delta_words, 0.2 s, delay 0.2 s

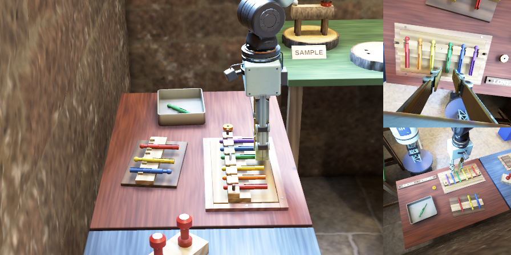R 158 777 1391, 3 100 0, 1 0 100, 38. Camera 837, -1 46 89, 100 2 0

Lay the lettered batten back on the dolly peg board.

R right 4 up 46 away 62 cw 21
